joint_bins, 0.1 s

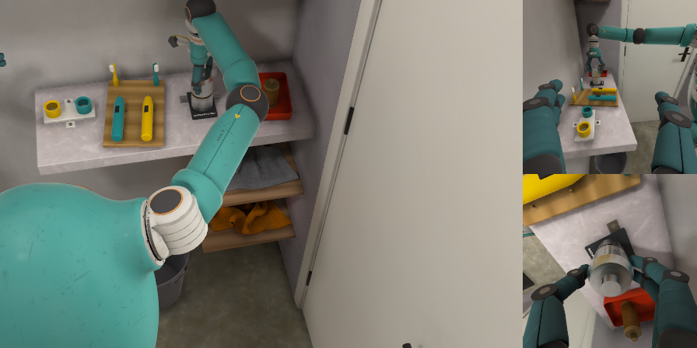R joints 94 51 -62 58 -94 96 -141, 624 -265 100, 0 1 -100, 98 -20 0, 52, tips 0 -35 145, 12 34 146, -12 34 146. L joints 40 39 16 95 -62 88 -147, 481 208 215, 10 -99 -7, -99 -9 -6, 126, tips 0 75 145, 12 -74 147, -12 -74 147. Torso joints 454. Base. Camera -618 -320 1357, 60 -6 -80, -2 -100 6

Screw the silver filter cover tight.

128 128 129 128 128 128 170 72 128 130 127 128 127 128 128 127 128 128 128 128 128 128 128 128 255 128 128 128 128 128 128 128 128 128 128 128 128 128
